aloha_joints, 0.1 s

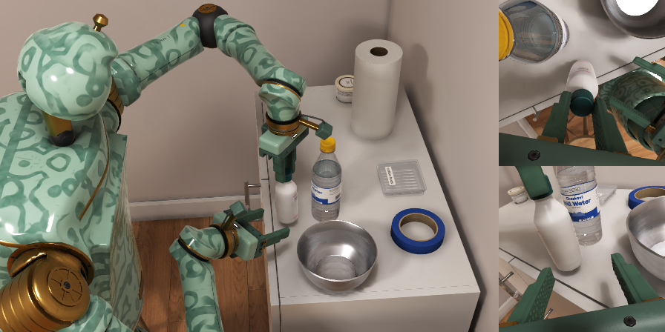R joints 50 13 -86 117 5 -79 -95, 423 126 872, 72 59 -36, 63 -77 2, 68. L joints 107 47 -93 114 -120 108 -6, 460 193 955, 0 -1 -100, -62 -78 0, 26. Torso joints 262. Camera 396 -792 1870, -1 74 -67, 100 -4 -5
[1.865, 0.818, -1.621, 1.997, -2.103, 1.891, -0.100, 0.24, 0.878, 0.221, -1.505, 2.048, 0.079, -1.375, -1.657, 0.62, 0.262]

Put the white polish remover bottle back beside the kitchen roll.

[1.875, 0.925, -1.629, 1.995, -2.108, 1.902, -0.110, 0.00, 0.891, 0.303, -1.502, 2.155, 0.010, -1.341, -1.647, 0.62, 0.262]
